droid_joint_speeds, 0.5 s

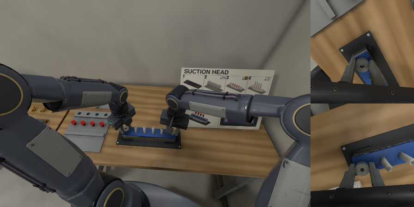R joints -20 48 33 94 -42 67 -113, 391 76 64, 0 0 -100, -8 100 0, 29. L joints -2 5 -10 124 -24 51 78, 329 284 66, 0 -1 -100, 94 -33 0, 28. Torso joints 446. Base. Camera 46 29 632, 63 24 -74, 36 -93 0

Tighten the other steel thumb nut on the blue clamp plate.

[-0.28, -0.10, -0.43, 0.00, 0.31, -0.16, 1.75, 0.84, 0.08, 0.00, 0.08, 0.00, 0.00, 0.00, -1.54, 0.83, 0.000, 0.000, 0.000, 0.000]
